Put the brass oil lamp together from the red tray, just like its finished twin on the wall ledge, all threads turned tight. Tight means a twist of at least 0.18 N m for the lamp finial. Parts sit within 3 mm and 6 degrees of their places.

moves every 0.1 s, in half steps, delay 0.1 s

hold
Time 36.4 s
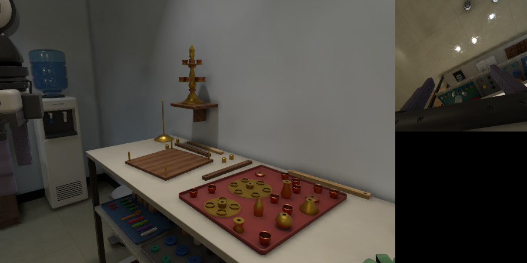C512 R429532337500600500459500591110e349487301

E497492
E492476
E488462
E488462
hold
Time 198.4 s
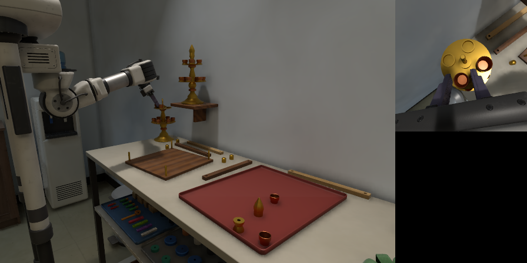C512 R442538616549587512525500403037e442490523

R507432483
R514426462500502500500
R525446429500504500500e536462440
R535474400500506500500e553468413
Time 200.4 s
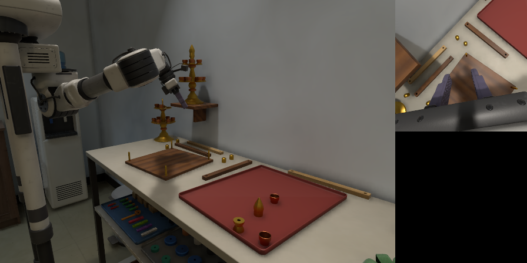C512 R490530510550586504508500400040e455492417

R570516386500506500500e451536416
R569518387500506500500e451534427
R570524390500506500500e453534437
R572528391498506499500e455532445
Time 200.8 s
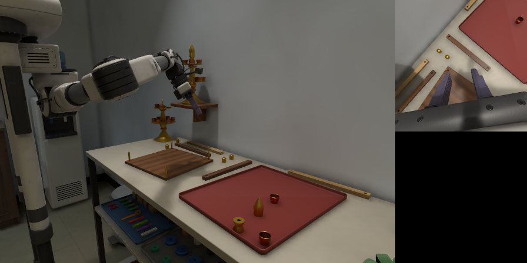C512 R504533486550587502504501400040e445500400

R572534394498506499500e461532455
R573540397498506499500
R576548400500506500500
R576554405500506500500
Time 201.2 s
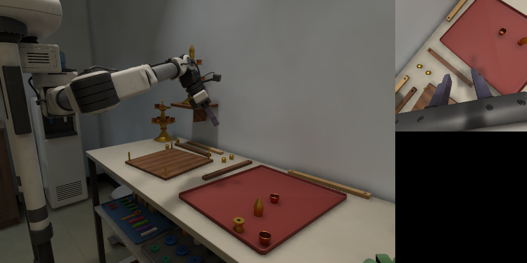C512 R520541464550587500500500400040e438508393

R575558409500506500500e487538486
R574562411498506499500e496530495
R575568414499506497500e501534498
R576570416501506498500
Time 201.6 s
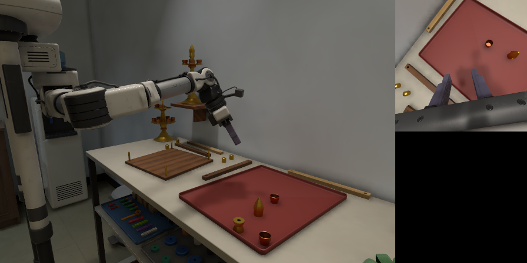C512 R535554444549587497495499400040e437516391

R577568419501506498500
R574572420
R567572429498504499500
R554572443e520532522
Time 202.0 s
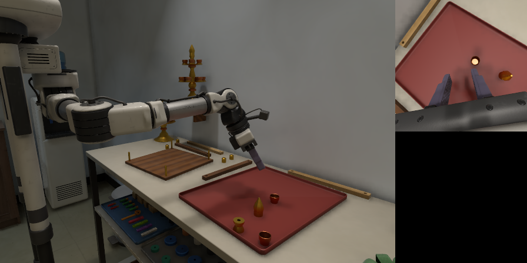C512 R551569427550587496492500400040e440524394

R535562467e514526517
R517546486501502498500e507516508
R504526500e503512504
hold
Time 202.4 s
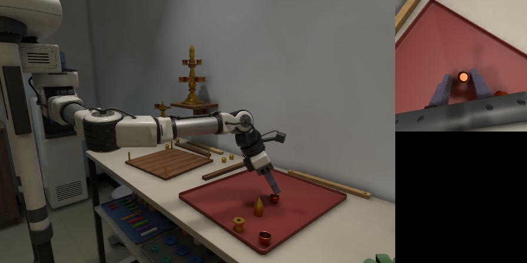C512 R557581420550587495490500400040e442528397

R501500503
hold
R502502501
R503514499
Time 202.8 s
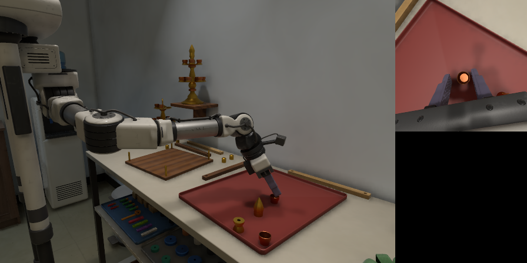C512 R557581421550587495490500400040e442528397

R504526497
R504530497
R501526498
hold
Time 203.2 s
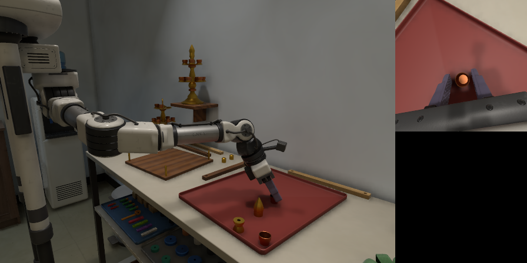C512 R558587420550587495490500400040e443531398

R500504500
hold
R500500500500500500475
hold
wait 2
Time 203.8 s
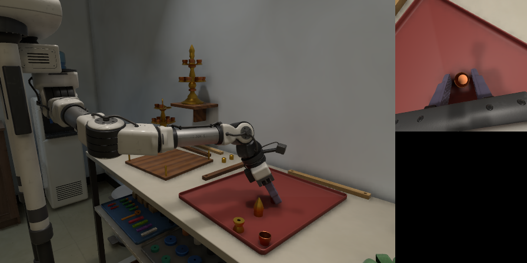C512 R558587420550587495490500400034e443532398

hold
hold
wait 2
R500476500
R497446501
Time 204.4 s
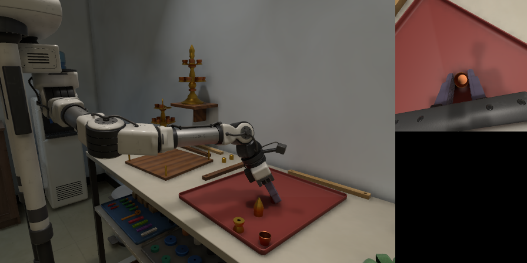C512 R558587420550587495490500400027e443531398

R484412507
R468398517e481448476
R440404531500498500500e467448465
R414422544e453456458
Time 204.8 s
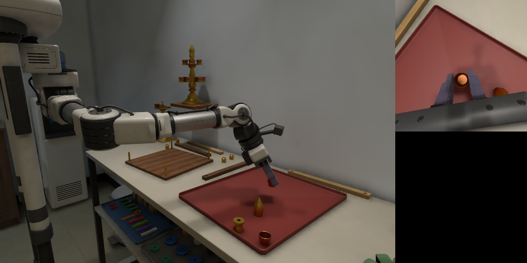C512 R553569423550586495490500400027e439521393

R398436553499498502500
R391446556
R390446558501496503500
R390448558
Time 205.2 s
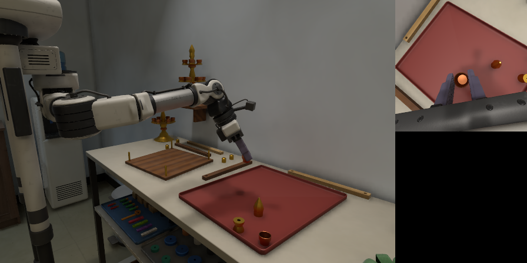C512 R532555434550586495492499400027e428515385

R392450563e467468482
R394452567502498501500e473462487
R398456574500496500500
R401460580
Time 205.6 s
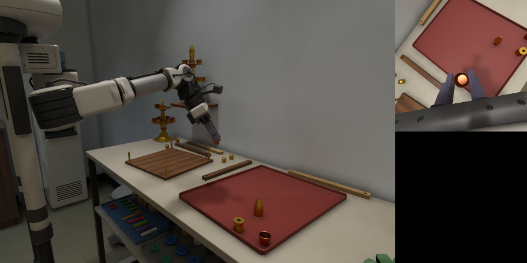C512 R509544447551586497494500400027e422508382

R405464589501496503500
R410466596e536460527
R416470602501496503500e549452539
R422476608e561448550
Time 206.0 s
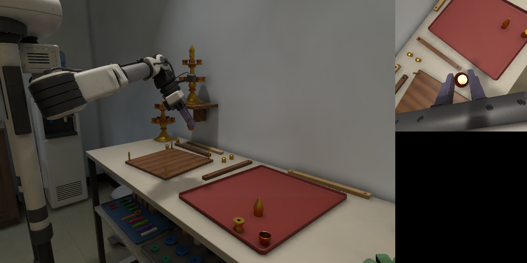C512 R490537466550586498496500400027e428500387

R427480615500496500500e576448569
R432482618500496500500e582446584
R434484619e583446598
R434486619502496501500e576446611
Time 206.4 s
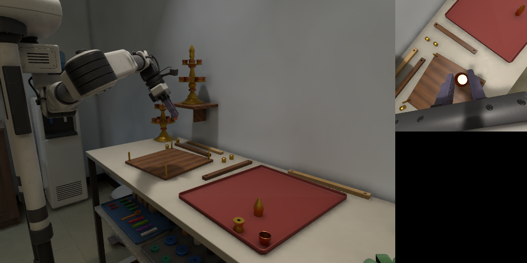C512 R475533489550586499498499400027e445489404

R434486619e567446622
R437486618502496501500e555446631
R440486620e544450639
R447486621500496500500e537464644
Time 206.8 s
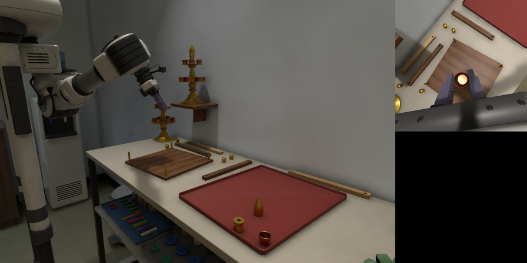C512 R462529514550586500500500400027e457477431

R452486624e540498650
R460488626502496501500
R469490631502496501500
R476490631
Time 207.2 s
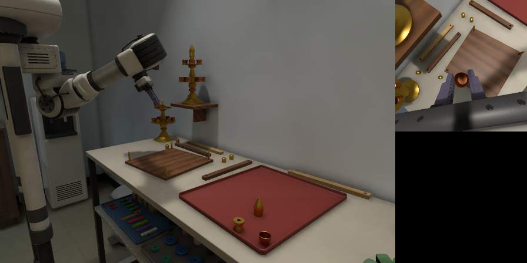C512 R453527541550587501502500400027e462476463

R484492633500496500500e484494628
R494494634e477498620
R503494634503496499500e472506613
R509496633503496499500e468514608
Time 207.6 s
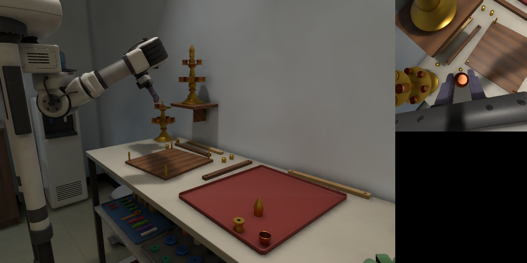C512 R450525569550587501504499400027e457476489

R513496633e462520607
R515496634501496498500e454522605
R515498625e448524599
R513498612503496499500e445522586
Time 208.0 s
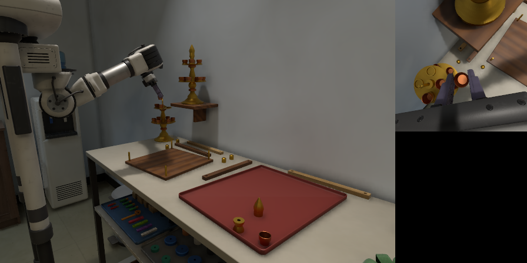C512 R452524597549587502506499400027e447480512

R513498585
R510498556
R508498527501498498500
hold
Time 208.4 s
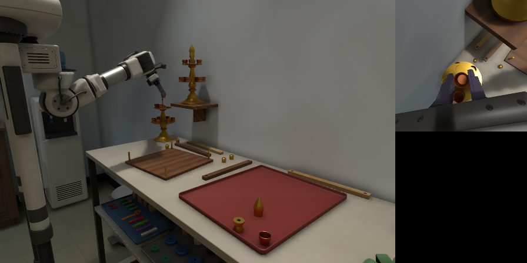C512 R454524612549587503507500400027e439483523

R504500500
hold
hold
hold
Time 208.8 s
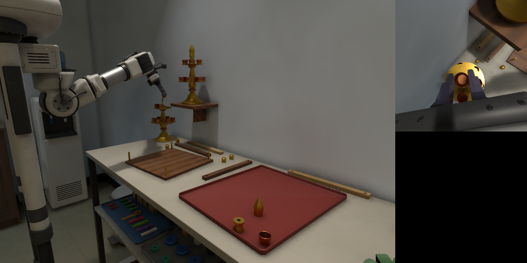C512 R454524613550587504508500400027e439483523

R513516501
R524534502
R530548503
R526550503
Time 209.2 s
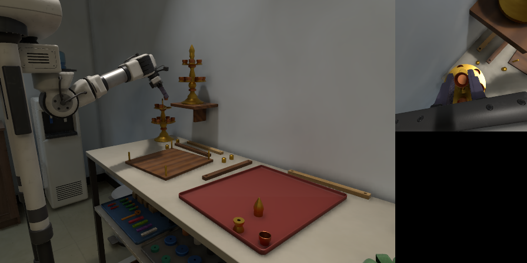C512 R458530613550587504508500400027e441487523

R518546501
R507536499
R500526500
R500518500e503504499
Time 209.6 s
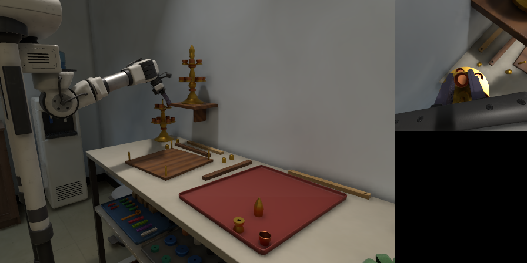C512 R460538613550587504508500400027e443491522

R500510500e501498498
hold
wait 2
R500502500500500500510
hold
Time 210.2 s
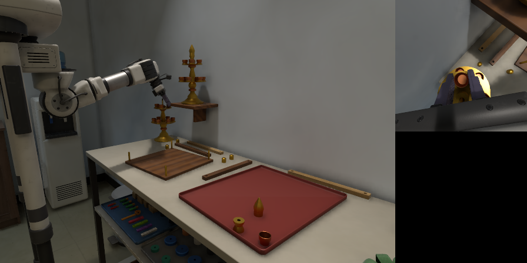C512 R460539613550587504508500400027e443491522

hold
R500502500
R500486500
R500462500
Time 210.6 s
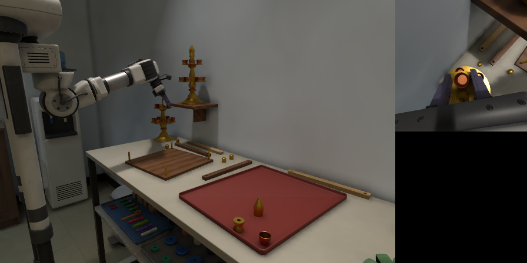C512 R460539613550587504508500400037e443490522

R499440490
R498430474500502500500
R500442443500504500500e522458453
R498470409500504500500e543460423
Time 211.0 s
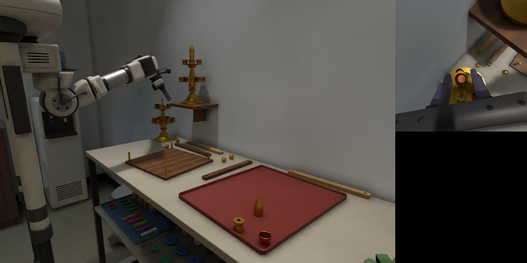C512 R460527610550587504507500400037e444484517

R498498384500506500500e555468400
R497512373499508502500
R497516366499508502500
R498516364497508501500e541486388
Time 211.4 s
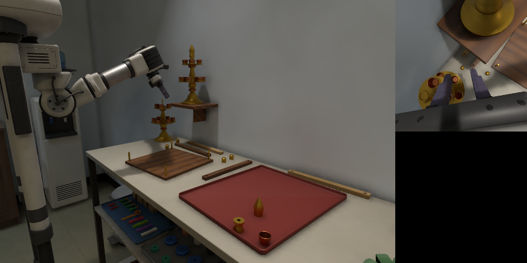C512 R459526586550586502503501400037e456479495

R499516365497508501500e531486387
R501518366499510502500e524490386
R507518364499510502500e518496380
R511518364499508502500e511500376
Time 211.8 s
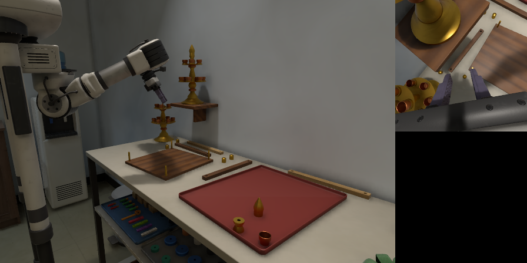C512 R459529557550586499497501400037e461476471

R517516366497508501500e504506372
R521516367497508501500e495510369
R525516368499510502500e484516363
R531516369500510500500e475522360
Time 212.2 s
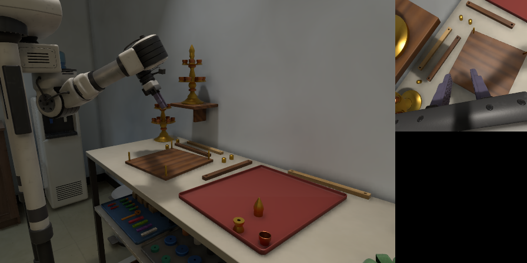C512 R463533530550586496492500400037e461478443

R536514369500508500500e463530361
R539514371497508501500e452532364
R539514371497508501500e438536368
R541512372500508500500e425540372
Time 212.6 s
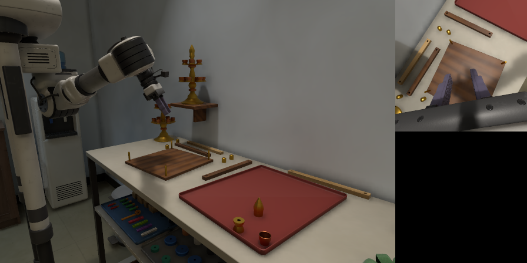C512 R470536502549587493486500401037e451485414

R533508399500508500500e442544406
R516504450e481544460
Re512544495
R502502501e519544506
